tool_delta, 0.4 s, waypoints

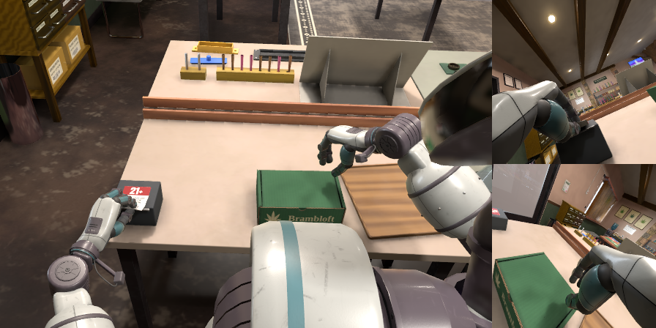R 255 742 879, -14 98 15, -49 -20 85, 25, tips 21 35 154, 30 81 155, 6 81 155. L -287 806 760, 23 56 80, -1 82 -57, 0, tips 22 -51 152, 30 -67 154, 6 -69 154. Base. Camera 1686, 2 65 76, 100 -3 0

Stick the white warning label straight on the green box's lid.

R494500501501501489501t500500500i500500500m500500500 L505450481500500500500t501493498i500506497m500503499 B500500500
